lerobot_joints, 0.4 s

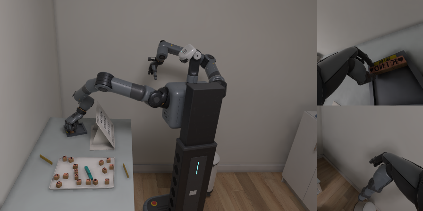R joints 103 38 -62 93 -107 95 -106, 498 85 331, 0 0 -100, 100 0 0, 96, tips 17 -13 122, 29 106 123, 6 107 125, -18 107 121. L joints -14 114 -28 88 -102 63 -63, 320 676 32, 1 3 -100, 39 -92 -3, 10, tips 16 -27 123, 25 -63 125, 6 -45 64, -14 -43 56. Torso joints 625. Base. Camera -1256 693 959, 85 -32 -42, -32 -94 8
{"right_j1.pos": 103.2, "right_j2.pos": 38.1, "right_j3.pos": -62.4, "right_j4.pos": 92.7, "right_j5.pos": -107.3, "right_j6.pos": 95.5, "right_j7.pos": -105.8, "right_grip.pos": 100, "right_thumb_x.pos": 16.8, "right_thumb_y.pos": -12.7, "right_thumb_z.pos": 121.9, "right_index_x.pos": 29.1, "right_index_y.pos": 106.0, "right_index_z.pos": 123.5, "right_middle_x.pos": 5.6, "right_middle_y.pos": 107.0, "right_middle_z.pos": 124.6, "right_ring_x.pos": -18.0, "right_ring_y.pos": 106.8, "right_ring_z.pos": 121.1, "left_j1.pos": -13.5, "left_j2.pos": 113.9, "left_j3.pos": -27.5, "left_j4.pos": 87.8, "left_j5.pos": -102.3, "left_j6.pos": 63.3, "left_j7.pos": -62.8, "left_grip.pos": 10, "left_thumb_x.pos": 15.7, "left_thumb_y.pos": -27.4, "left_thumb_z.pos": 123.0, "left_index_x.pos": 24.9, "left_index_y.pos": -62.5, "left_index_z.pos": 124.8, "left_middle_x.pos": 5.6, "left_middle_y.pos": -44.7, "left_middle_z.pos": 63.7, "left_ring_x.pos": -13.6, "left_ring_y.pos": -42.8, "left_ring_z.pos": 56.0, "t1.pos": 625.5, "forward.pos": 0.0, "left.pos": 0.0, "turn_left.pos": 0.0}

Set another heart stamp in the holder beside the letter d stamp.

{"right_j1.pos": 103.1, "right_j2.pos": 38.2, "right_j3.pos": -62.4, "right_j4.pos": 92.8, "right_j5.pos": -107.3, "right_j6.pos": 95.5, "right_j7.pos": -105.8, "right_grip.pos": 100, "right_thumb_x.pos": 16.8, "right_thumb_y.pos": -12.7, "right_thumb_z.pos": 121.9, "right_index_x.pos": 29.1, "right_index_y.pos": 105.9, "right_index_z.pos": 123.5, "right_middle_x.pos": 5.6, "right_middle_y.pos": 107.0, "right_middle_z.pos": 124.6, "right_ring_x.pos": -18.0, "right_ring_y.pos": 106.8, "right_ring_z.pos": 121.1, "left_j1.pos": -13.6, "left_j2.pos": 115.7, "left_j3.pos": -28.1, "left_j4.pos": 88.2, "left_j5.pos": -100.6, "left_j6.pos": 62.6, "left_j7.pos": -63.1, "left_grip.pos": 16, "left_thumb_x.pos": 15.7, "left_thumb_y.pos": -24.4, "left_thumb_z.pos": 123.0, "left_index_x.pos": 25.0, "left_index_y.pos": -67.0, "left_index_z.pos": 124.8, "left_middle_x.pos": 5.6, "left_middle_y.pos": -44.3, "left_middle_z.pos": 65.2, "left_ring_x.pos": -13.5, "left_ring_y.pos": -42.3, "left_ring_z.pos": 57.5, "t1.pos": 625.6, "forward.pos": 0.0, "left.pos": 0.0, "turn_left.pos": 0.0}
